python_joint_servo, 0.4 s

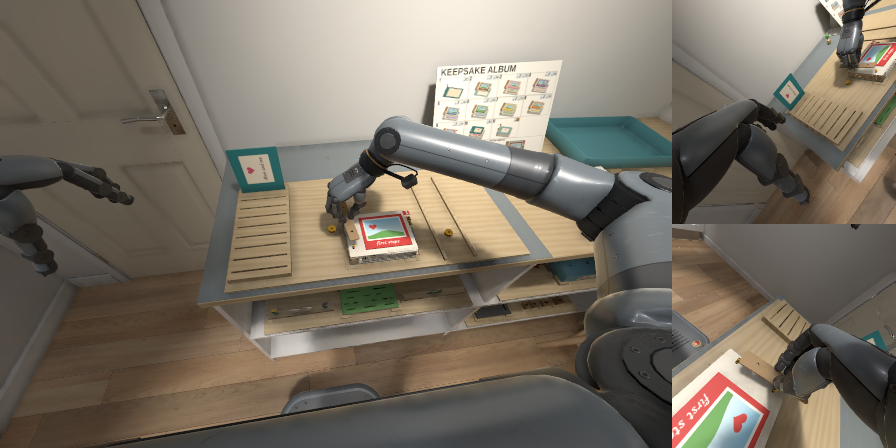R joints 56 61 -56 109 104 -63 -45, 513 -90 101, 0 -1 -100, -10 100 -1, 6, tips 16 34 124, 24 55 124, 6 58 125, -14 43 56. L joints 67 146 -64 136 -48 46 164, 373 294 307, 0 0 -100, -94 34 0, 96, tips 17 13 122, 29 -106 123, 6 -107 125, -18 -107 121. Torso joints 675. Base. Head -8 52. Camera 125 -10 573, 61 -9 -79, -14 -99 0
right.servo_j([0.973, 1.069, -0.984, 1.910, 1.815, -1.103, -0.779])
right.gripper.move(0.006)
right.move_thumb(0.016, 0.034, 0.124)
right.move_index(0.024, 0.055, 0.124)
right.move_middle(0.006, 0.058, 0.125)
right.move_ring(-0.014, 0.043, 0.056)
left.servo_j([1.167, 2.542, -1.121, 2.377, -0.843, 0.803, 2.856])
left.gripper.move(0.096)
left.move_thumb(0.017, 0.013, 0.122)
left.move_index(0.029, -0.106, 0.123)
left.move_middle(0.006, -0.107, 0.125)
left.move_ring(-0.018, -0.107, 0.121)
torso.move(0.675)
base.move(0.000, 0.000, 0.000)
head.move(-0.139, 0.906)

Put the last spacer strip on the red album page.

right.servo_j([0.853, 1.254, -0.933, 2.034, 1.847, -1.031, -0.772])
right.gripper.move(0.000)
right.move_thumb(0.018, 0.046, 0.120)
right.move_index(0.024, 0.051, 0.123)
right.move_middle(0.006, 0.052, 0.123)
right.move_ring(-0.013, 0.043, 0.056)
left.servo_j([1.164, 2.540, -1.122, 2.377, -0.846, 0.800, 2.856])
